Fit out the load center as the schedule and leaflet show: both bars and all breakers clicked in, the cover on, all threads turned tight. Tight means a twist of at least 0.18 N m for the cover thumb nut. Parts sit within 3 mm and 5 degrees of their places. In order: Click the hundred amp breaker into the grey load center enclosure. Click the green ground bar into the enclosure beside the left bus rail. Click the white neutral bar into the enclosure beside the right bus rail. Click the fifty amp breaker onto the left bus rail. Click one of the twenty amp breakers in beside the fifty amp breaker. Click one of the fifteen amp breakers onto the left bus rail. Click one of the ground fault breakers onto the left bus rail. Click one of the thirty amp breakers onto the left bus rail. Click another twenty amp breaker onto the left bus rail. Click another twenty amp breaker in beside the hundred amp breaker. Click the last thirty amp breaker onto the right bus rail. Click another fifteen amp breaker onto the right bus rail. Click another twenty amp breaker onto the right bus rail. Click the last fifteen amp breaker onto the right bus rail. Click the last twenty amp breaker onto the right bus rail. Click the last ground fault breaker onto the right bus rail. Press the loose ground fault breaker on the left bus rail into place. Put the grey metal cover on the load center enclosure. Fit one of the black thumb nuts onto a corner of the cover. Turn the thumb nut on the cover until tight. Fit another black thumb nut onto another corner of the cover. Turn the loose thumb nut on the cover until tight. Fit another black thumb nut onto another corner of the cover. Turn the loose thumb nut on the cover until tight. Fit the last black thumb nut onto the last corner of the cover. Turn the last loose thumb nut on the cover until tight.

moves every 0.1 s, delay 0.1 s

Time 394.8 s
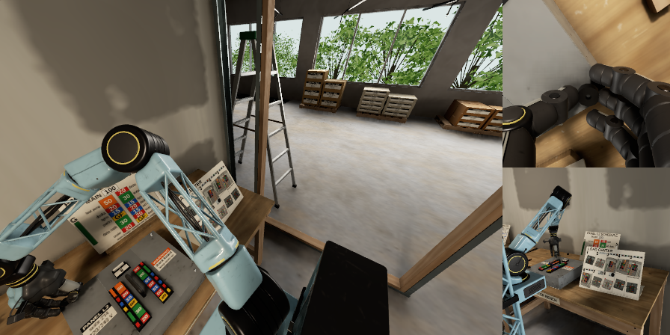C533 R336676309500600500403500475020t500480676i530512675m500523679r470512676e428549349

R499500498500550500500t500510496i500502501e498486477
R498500498500550500500
R498500499500550500500t500509496
R498499499501551500500t500510496e498489476
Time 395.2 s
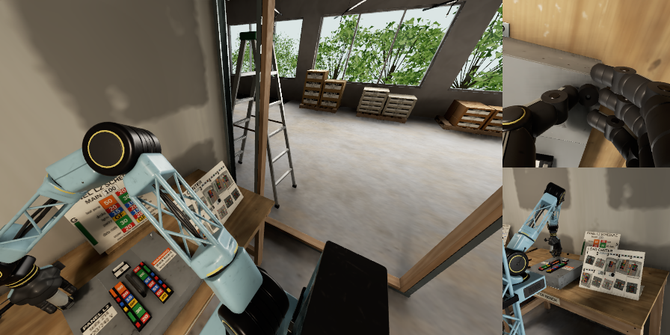C533 R336677308500600500410500544020t500480676i530513676m500523679r470513676e427543340

R498500500501551500500t500511496
R499500500500550500500t500512496i500499500m500489497r500499500
R499499500500550500500
R498500501500551500500t500513495i500498499m500488496e498492478
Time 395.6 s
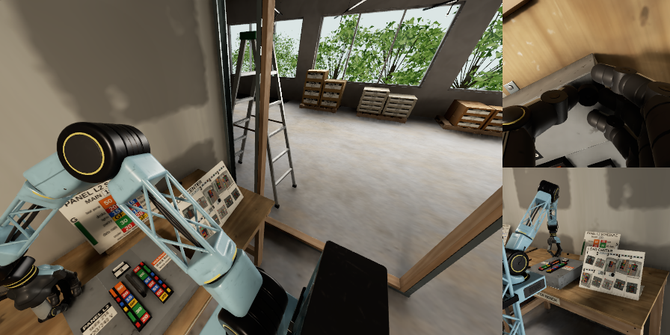C533 R336676308500600500461500592020t500480676i530514676m500523679r470513676e426539330

R499499501501550500500t500512496
R499500501501550500500t500510496i500499500m500488496
R499500501501550500500i500501500m500489496r500501500e499495478
R500499502500551500500t500509497m500489497
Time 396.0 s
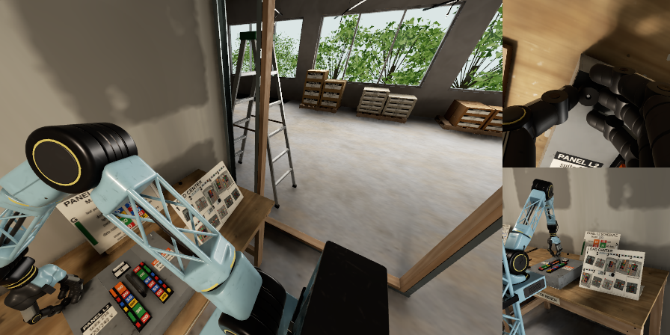C533 R335677308501600500531500595020t500480676i530512676m500523679r470512676e425536320

R500500502500552500500
R500499501501545500500
R500499501501525500500
hold
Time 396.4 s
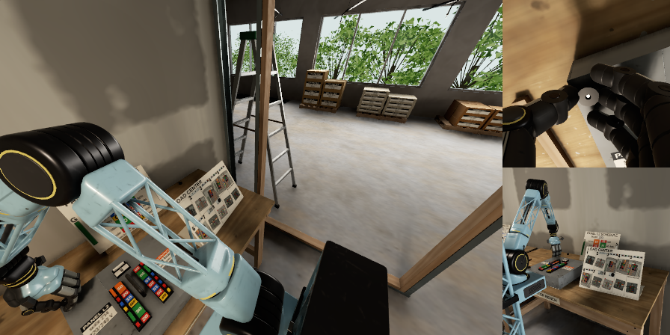C533 R335676308500600500585500552020t500480676i530513676m500523679r470513676e425534312

R501500501500501500500
hold
hold
Rt500506498m500493498
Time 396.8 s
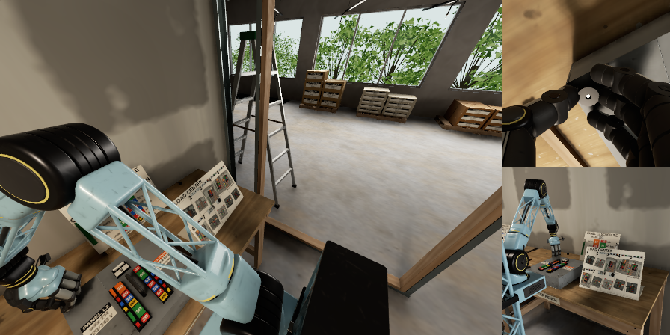C533 R335676308500600500589500545020t500480676i530513676m500523679r470513676e425534310

R501500501500498500500t500501500m500499500
Rt500499500m500501500
R501500501500497500500i500501500r500501500
R501500500500489500500t500499500i500502500m500501500r500502500e501500508
R500500500500479500500m500502500
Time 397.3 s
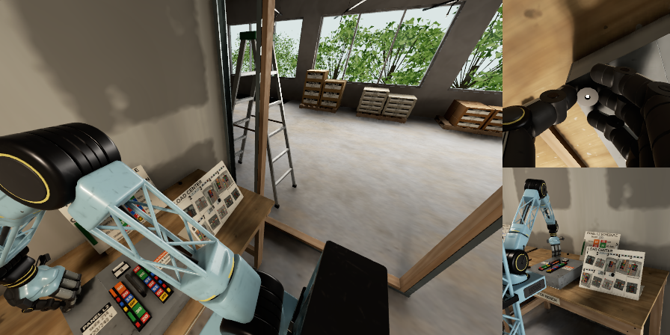C533 R335676308500600500588500547023t500478677i530513676m500524679r470513676e425534310

R500500501500466500500t500496499i500505500m500504499r500505500
R500500499500455500500t500492499i500509501m500505499r500510501
R501500499500449500500t500493499i500510501m500503499r500510501e503505524
R501500500499448500500t500496500i500508502m500500499r500508502
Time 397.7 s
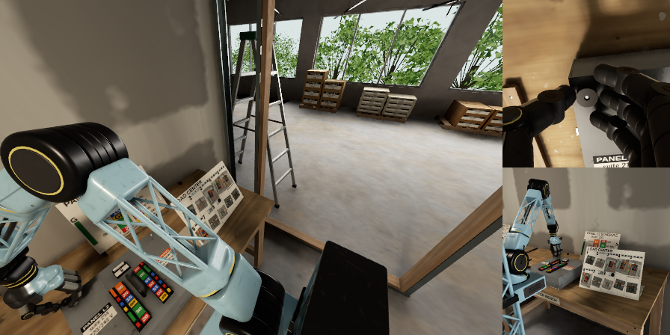C533 R335676308500600500559500581029t500475676i530518676m500527678r470518676e425535316

R501500501499449500500t500499500m500498500
R500500500499449500500
R501500499500448500500e502508525
R501500501500449500500i500501500r500501500
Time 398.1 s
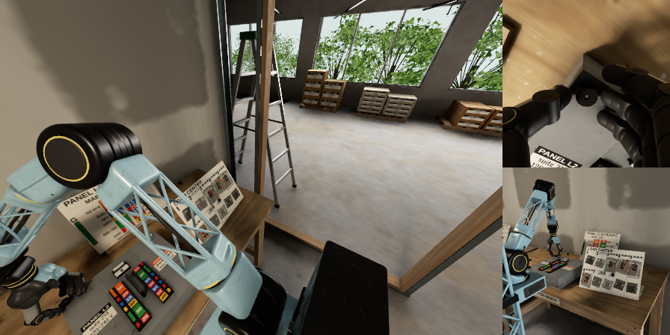C533 R335676308500600500489500599033t500471676i530526678m500527678r470526678e426537326

R501500501499450500500
R500500500499451500500
R500500500500451500500e501513525
R500500501500451500500
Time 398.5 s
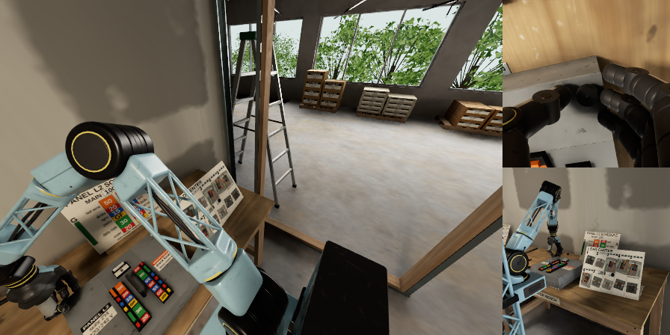C533 R336676308500600500426500567033t500471676i530526678m500527678r470526678e427541335

R501500501500451500500
R500500500500450500500
R500500499500451499500e500517524
R500500501500452499500
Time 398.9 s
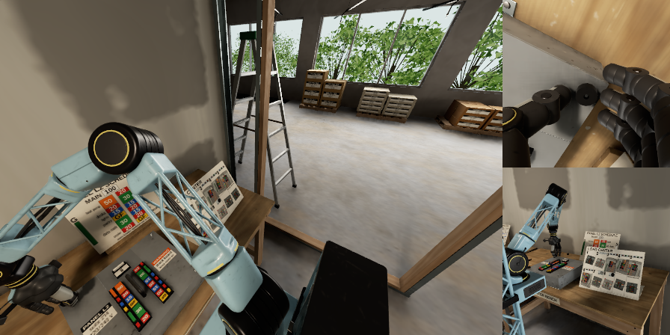C533 R336676308499600500400499503033t500471676i530527678m500527678r470526678e428546345

R500501501499452500500
R500500500499452500500e500517521
R500500500500453500500
R499501500500453500500e499519520
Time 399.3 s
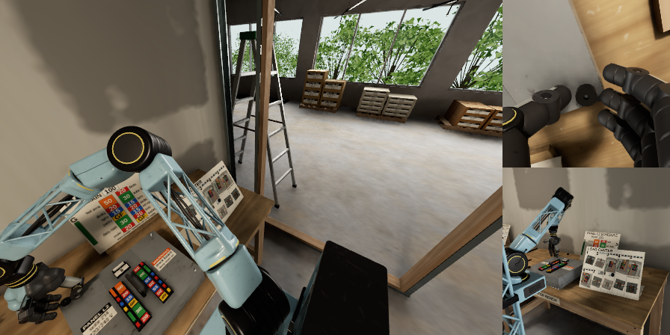C533 R336676309500600500421500439033t500471676i530527678m500527678r470526678e428553354

R500500500500453500500
R500500500500452500500e499520519
R500500500500453500500
R500500500500454500500
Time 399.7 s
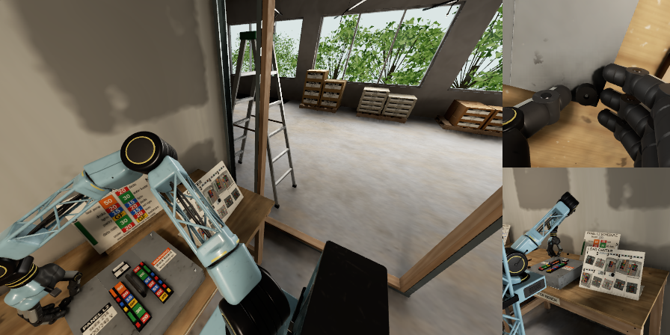C533 R335676309500600500477500403033t500471676i530527678m500527678r470526678e428561362

R499500500500454500500e499519514
R500500500500454500500
R500501500500454500500e498520514
R500500500500454500500
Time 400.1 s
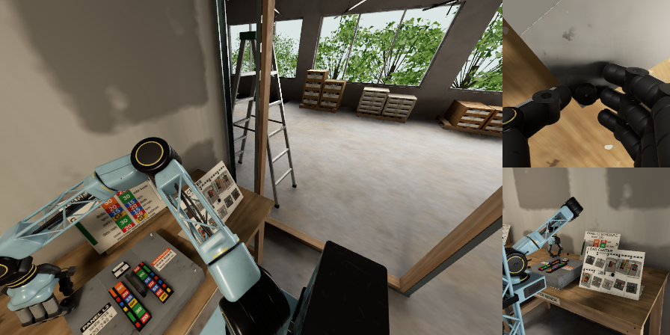C533 R335676308500600500542500409033t500471676i530527678m500527678r470526678e427568368

R500500499500455500500e498519511
R499500500500455500500
R500500499500455500500e498519510
R500500499500455500500
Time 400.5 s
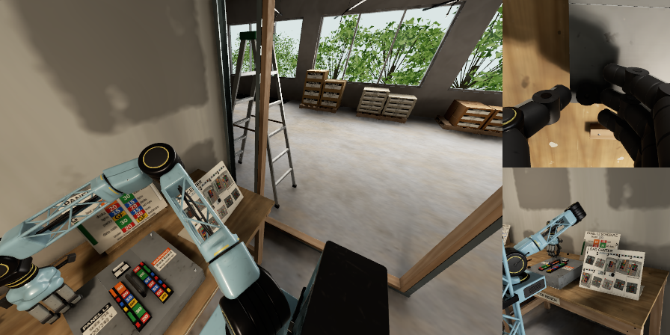C533 R335676309500600500588500453033t500471676i530527678m500527678r470526678e427576373

R500501500500456500500e498517508
R500500500500467500500
R500500500500484500500
hold
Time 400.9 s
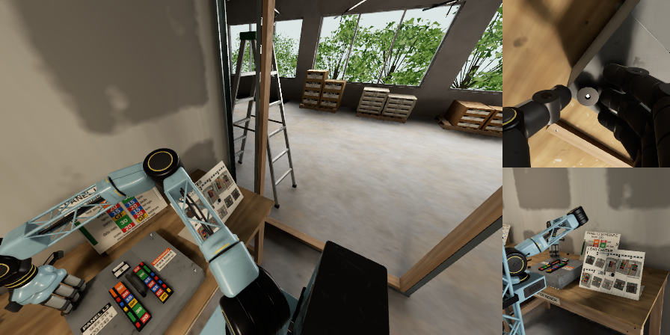C533 R335676308500600500600500510033t500471676i530527678m500527678r470526678e426582376

hold
Rm500499500
Rt500504500i500497500m500496500r500496500
Rt500507500i500495500m500495500r500495500
Rm500495500
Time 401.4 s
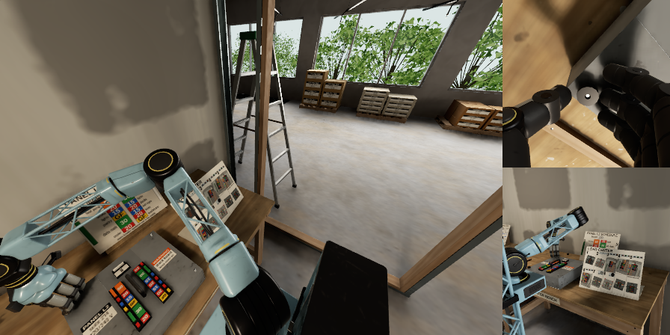C533 R335676308500600500599500513031t500471676i530526678m500526678r470526678e426582376

R500500500500501500500i500495500m500499500r500495500
R500500500500502500500t500505500i500495500r500495500
R500500500500506500500i500495500
R500500500500520500500t500506498i500498499m500494498r500498499e501494498
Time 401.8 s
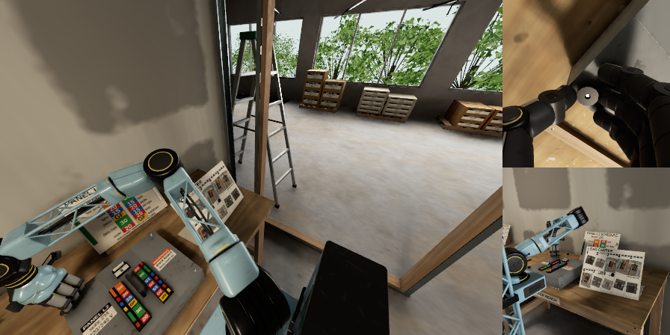C533 R335676308500600500599500512023t500477676i530520678m500524679r470520678e426582376

R500500500500534500500t500512495i500496498m500490497r500496498
R501499501500542500500t500518492i500493497m500487496r500493497e502485493
R501499501501544500500
R501499500500545500500t500517493i500495498m500486496r500494498e502483491
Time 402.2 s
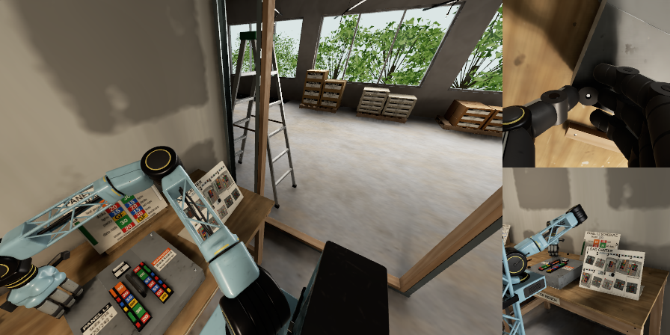C533 R335677308500600500596500471019t500480675i530515676m500523678r470515676e426578374

R502499500500546500500t500517493i500497499
R502499500500546500500m500485496e502483490
R502499499501546500500
R502499499500546500500t500515494e502482488
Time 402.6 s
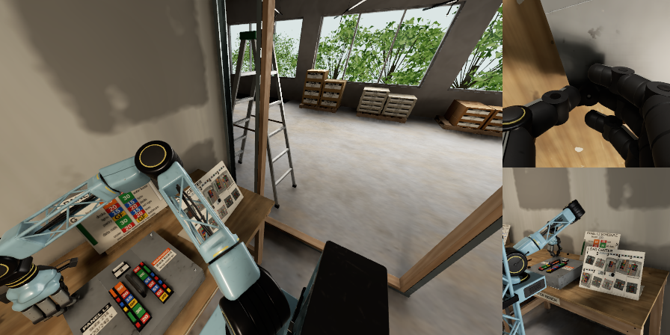C533 R335677309500600500559500419018t500481675i530510674m500523678r470510674e427571369

R502499498500546500500i500500501m500485496r500500501
R502499498500546500500t500514495i500501501m500486496r500501501e501482486
R502499498500546500500t500513495
R501499498500547500500t500512495i500502500m500488496r500502500e501482484
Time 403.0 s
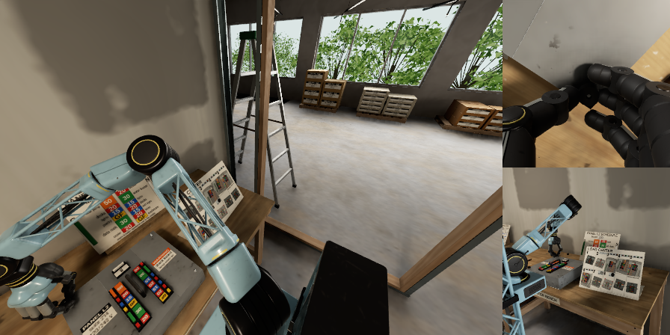C533 R335676309500600500497500400018t500481675i530510675m500523679r470510675e427563364

R501499498500547500500t500511496i500502501m500489497r500502501
R501499497501548500500t500510497i500502501r500502501e500482481
R500499497500548500500i500502501
R500499497500548500500t500510496r500501500
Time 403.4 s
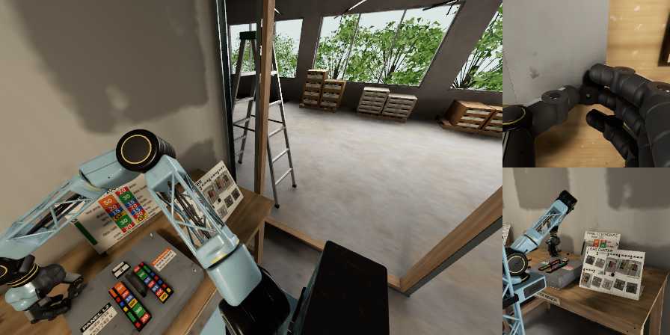C533 R336676309500600500435500424019t500480676i530512676m500522679r470512676e428556357

R500500498500548500500t500509496m500491497r500501500
R500500497500548500500i500502500r500502500e499484479
R499499498500548500500t500508497
R499499498500549500500t500509496i500501500r500501500
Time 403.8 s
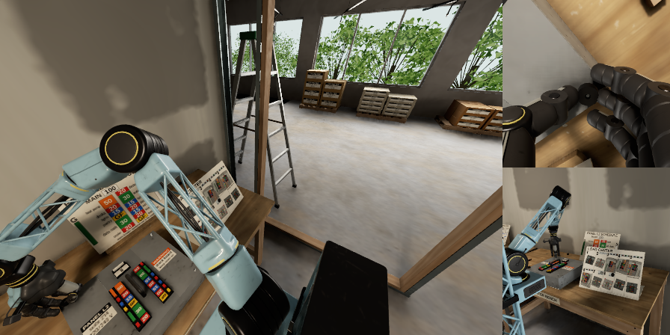C533 R336676309500600500402500482019t500480676i530513676m500522679r470513676e428549349

R499499498501549500500t500512496i500499500m500490497r500499500e499486477
R499499498500550500500t500514494i500497499m500489496r500498499
R499500499500550500500t500515494r500497499
R498499499500550501500m500488496e499488476
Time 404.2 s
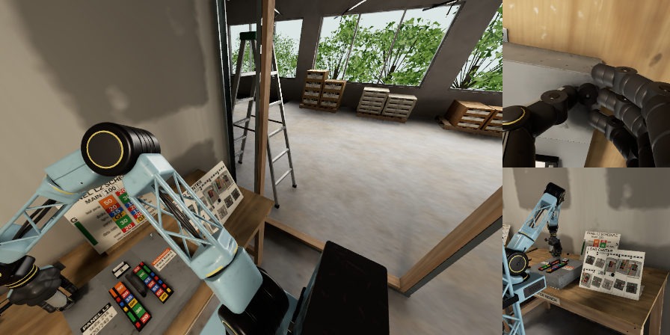C533 R336677308501600500413501550019t500480676i530514676m500522679r470513676e427543339

R498499499501550500500t500514495
R498499500500550500500t500513495
R498499500500550500500e498492477
R498499500501550501500t500512495
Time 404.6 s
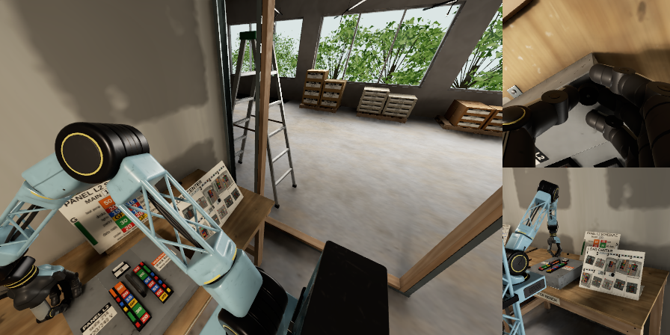C533 R336677308501600500467501595018t500480675i530512675m500522679r470511675e426539329

R498499501501551500500t500512496r500501501e498493478
R499499501501551500500t500511496i500500501m500488497
R499499502500552500500
R499499501500552500500i500501501
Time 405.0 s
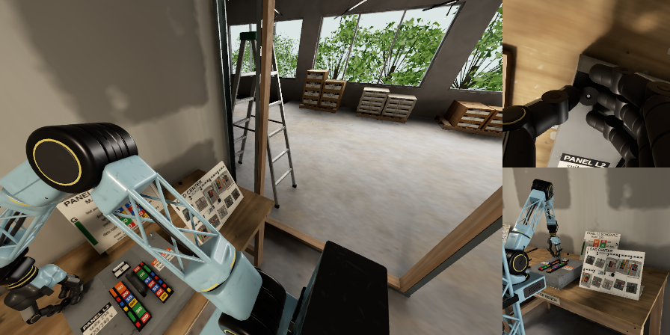C533 R336677308500600500538500592019t500480676i530512675m500522679r470512676e426536320

R499499502500551500500t500509497i500501500m500489497r500501500e498496479
R500499502501536500500t500508497i500502500m500491497
R500499502501516500500t500507497r500502500
Rt500507498
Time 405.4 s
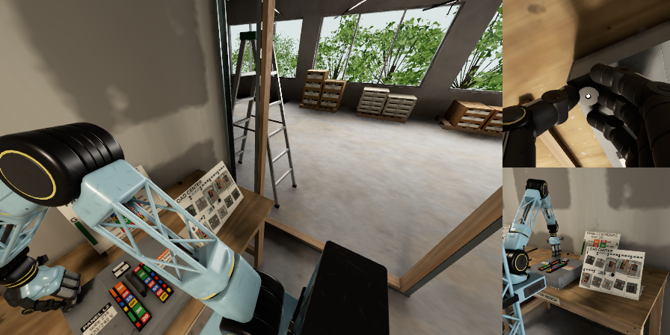C533 R335676308500600500587500549019t500480676i530513676m500523679r470513676e425534312

hold
Rm500492497
Rt500503499m500497499
Rt500500499m500501500
R501500501500498500500t500499500i500501500
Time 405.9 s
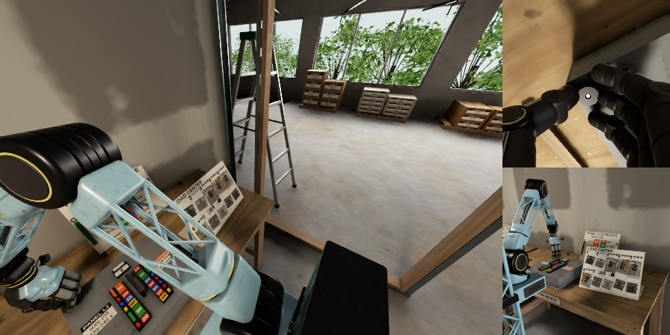C533 R335676308500600500589500546020t500479676i530514676m500523679r470514676e425534311

Rm500501500r500501500
R500500500500491500500t500499500i500502500m500501500r500502500
R500500500500481500500t500498500i500503500m500503500r500503500
R501500500500468500500t500494500i500508501m500505500r500508501e502503516
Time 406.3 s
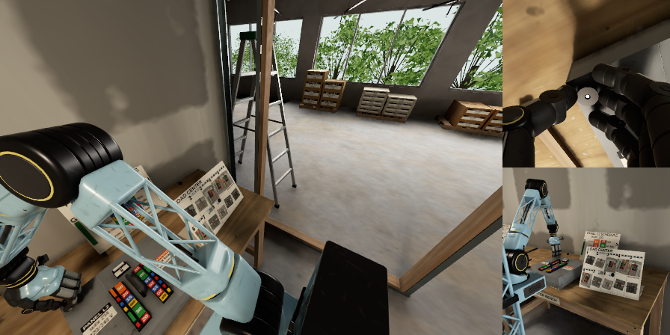C533 R335676308500600500584500554023t500478676i530515676m500524679r470515676e425534312

R501500500500457500500t500493499i500509501m500504499r500509501
R501500500499450500500i500508501m500501499r500508501
R500500500499448500500t500497500i500505501r500505501
R500500500500449500500t500499500r500503501e502507525
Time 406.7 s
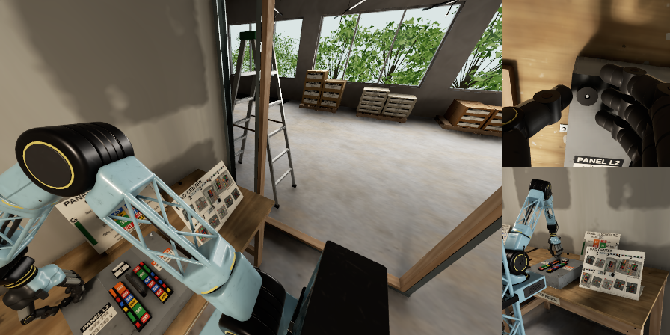C533 R335676308500600500537500593033t500471676i530524677m500528678r470524677e426535319

R501500500500449500500m500499500
R501500500499449500500i500501500
R501500500499449500500
R500500501499449500500e502510526
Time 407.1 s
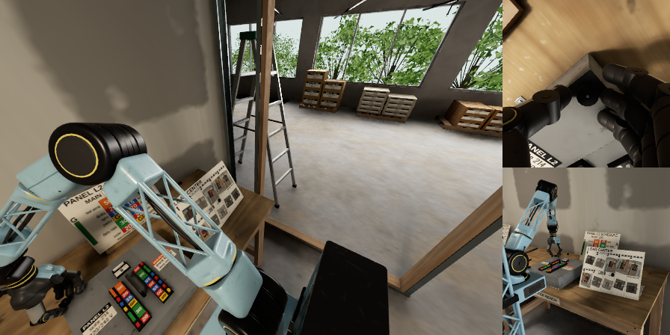C533 R335676308500600500466500594033t500471676i530526678m500527678r470526678e426538328

R500500501500449500500
R500500501500449500500e501513526
R500500499500450500500
R501500500499451500500
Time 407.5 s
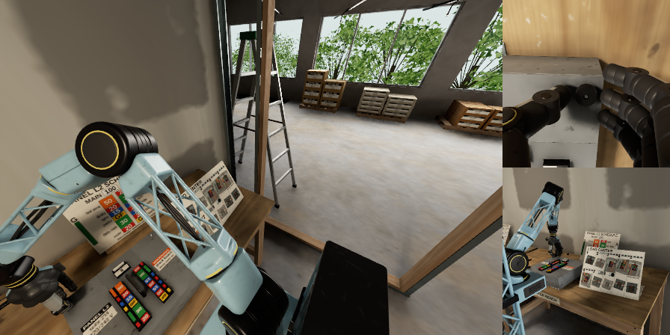C533 R335676308500600500412500547033t500471676i530526678m500527678r470526678e427542338

R500500501499451500500e501515524
R501500501500451500500
R500500501500451500500e500517523
R500500500500451500500
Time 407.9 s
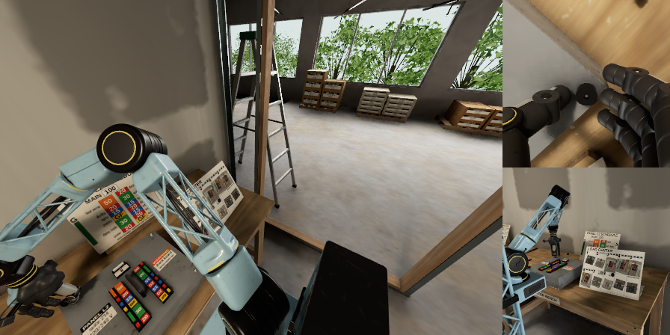C533 R336676308500600500402500479033t500471676i530526678m500527678r470526678e428548347

R500501500500451500500e499519522
R500500500500452500500
R500500500500453500500e499520520
R499500501500453500500
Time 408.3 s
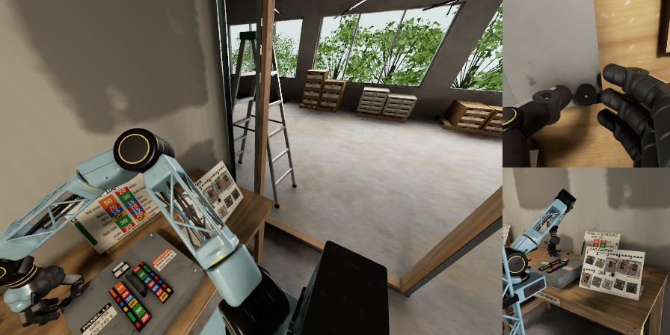C533 R336676309500600500438500421033t500471676i530526678m500527678r470526678e428555357

R500501500500453500500
R500500500500453500500e498519516
R500500499500454500500
R499500501500454500500e498520515
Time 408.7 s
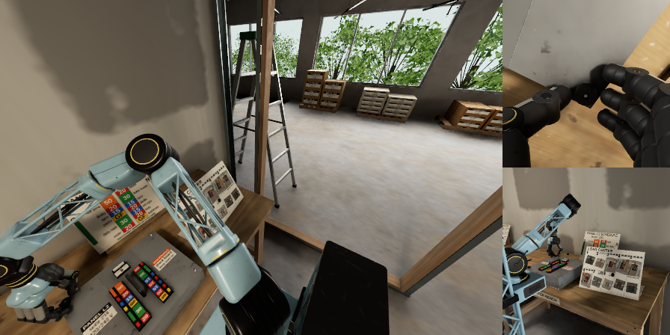C533 R335676309500600500501500400033t500471676i530526678m500527678r470526678e428563364

R499500500500454500500
R500500499500455500500e498519512
R500500500500455500500
R500501500500455500500e498519511
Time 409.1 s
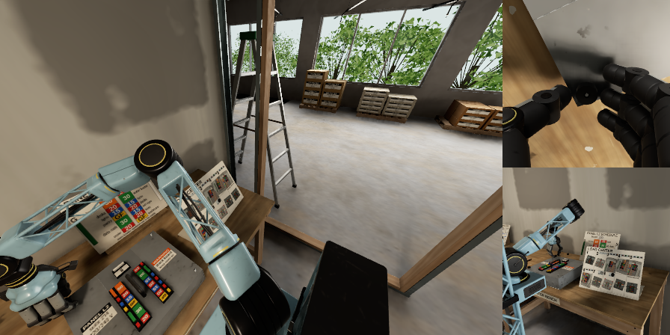C533 R335676308500600499561500421033t500471676i530526678m500527678r470526678e427570370

R500500500500454500500
R500500499500455500500e498519510
R500500499500455500500
R500500500500456500500e498517508
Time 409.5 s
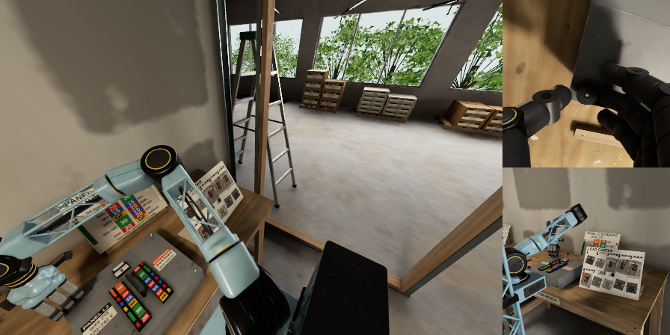C533 R335676308500600500597500474033t500471676i530526678m500527678r470526678e426578374

R500500500500467501500
R500500500500484501500
hold
hold
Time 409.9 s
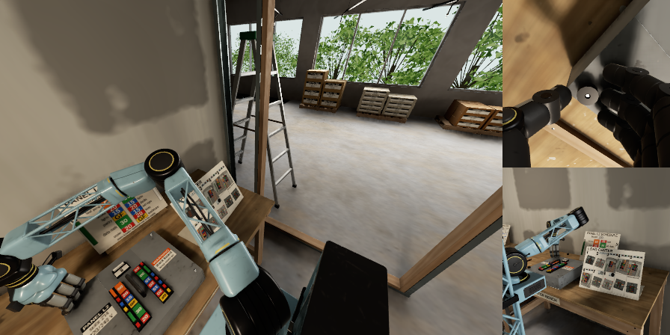C533 R335676308500600500599500512033t500471676i530526678m500527678r470526678e426583376

R500500500m500499500r500499500
Rt500504500i500497500m500496500r500496500
Rt500507500i500495500m500495500r500495500
R500500500500501500500t500505500m500495500r500495500
Rt500505500i500495500m500499500r500495500
R500500500500502500500t500505500i500495500r500495500
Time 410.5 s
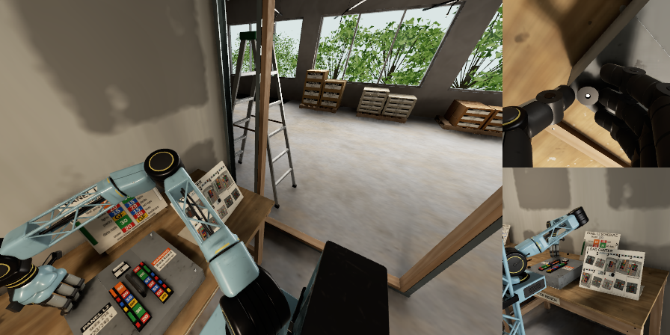C533 R335676308500600500599500512025t500475676i530523678m500524679r470522678e426583376

R500500500500506500500
R500500500500520500500t500506498i500498499m500494498r500497499e500494497
R500500500500535500500t500512495i500496498m500489497r500495498
R501500501500543500500t500518492i500493497m500487496r500492497e501485492
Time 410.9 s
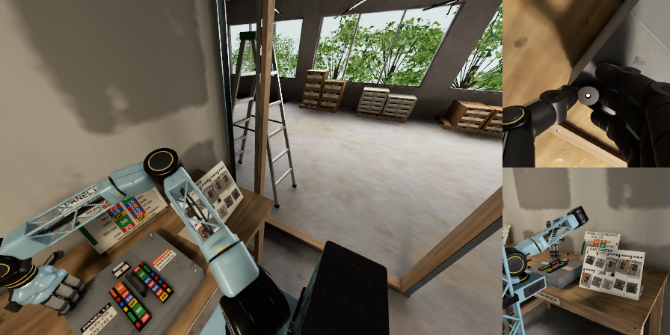C533 R335676308500600500600500499023t500478676i530518678m500524679r470517678e426581376

R501499501500545500500m500487496
R501499500500545499500t500518493i500494499m500485496r500494498e501484491
R502499500500545499500i500497499
R502499499500545500500t500516493e502483490
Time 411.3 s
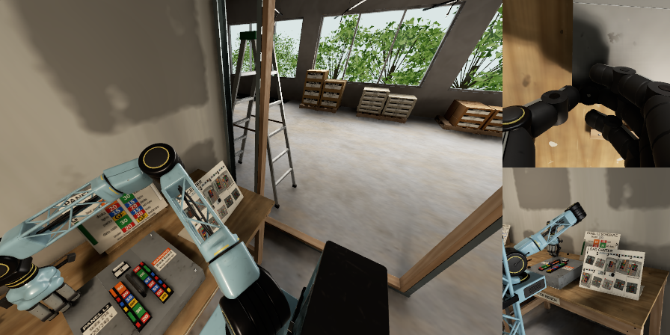C533 R335676309500600500581500441020t500481675i530512675m500524679r470510675e427575372

R503499499500545500500t500515494r500499500
R503499499500546500500t500513495i500501501m500485496r500501501e502482488
R502500498500547500500t500512496i500502501m500486496r500502501
R502500498500547500500t500511496m500487496e501481485
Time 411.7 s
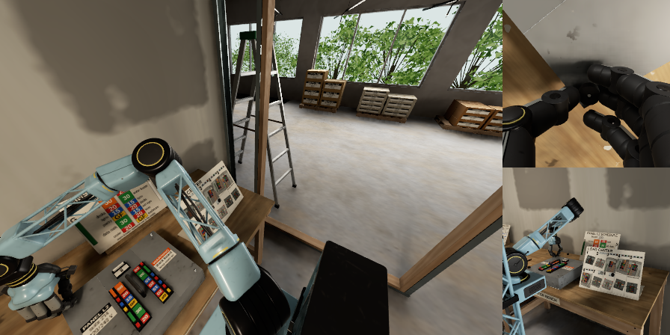C533 R335676309500600500528500404020t500481675i530510675m500524679r470508675e427568367

R502499498500547500500t500511496i500502501r500502500
R501500498500547500500t500510496m500488496r500502500e500482484
R501499497500540500500t500509497i500502501m500489497r500502501
R501500497500523500500
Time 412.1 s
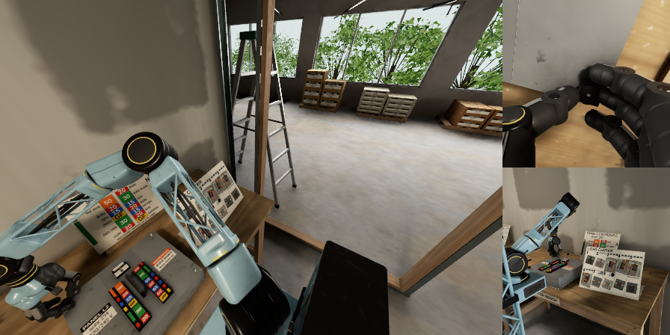C533 R335676309500600500462500407020t500480675i530512676m500523679r470510675e428560361

Rt500510496
R500500498
hold
Rt500515494i500498499m500487496r500498499
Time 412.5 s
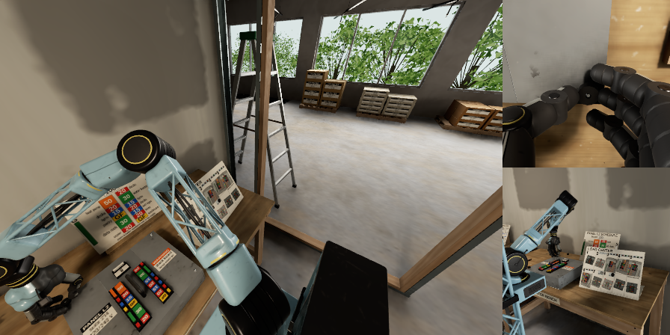C533 R336676309500600500444500417020t500480676i530513676m500523679r470512677e428557358

Rt500523490i500494497m500482494r500493497
R500500497500507500500t500524489i500493497r500492497
R500499497500525500500t500525489i500494498m500480493r500493497e500492491
R500499496500540500500i500496499m500479493
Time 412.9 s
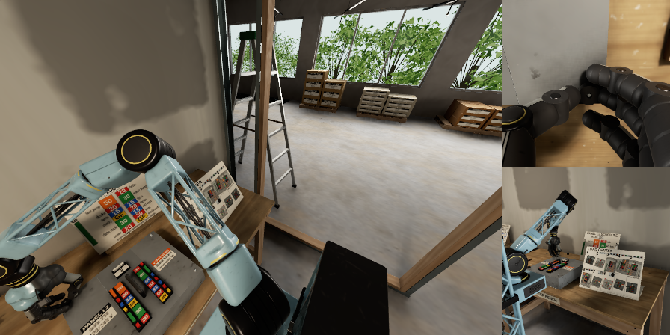C533 R336677309500600500438500422019t500481675i530508674m500524679r470505674e428557358

R499500496500547500500t500523489
R499500496500548500500e499483479
R498499496500548501500e499485479
R498499497500549501500e499485478
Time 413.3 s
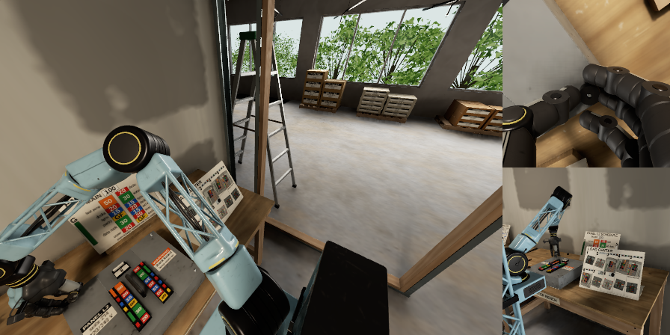C533 R336677309501600500403501476019t500482675i530505673m500524679r470503673e427551351

R497500497500549500500
R497500498500549500500m500478492
R497499498500550501500e499487476
R497500499500551501500
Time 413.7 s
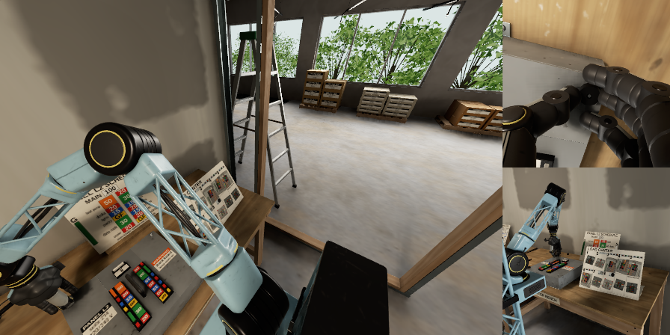C533 R336676308501600500410501544018t500482675i530505673m500524679r470503673e427544342

R497500500500551500500t500521490
R497500501500551500500e497490477
R498500502501551500500
R499500502501551500500t500520491m500477492
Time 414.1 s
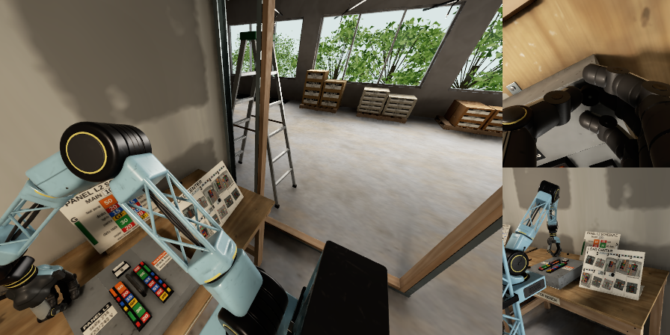C533 R336676308500600499462501592017t500484674i530505673m500524679r470503673e427540332

R499501502501544500500e499493480
R499501503501535500500
R500501503501526500500
R500501503501520500500
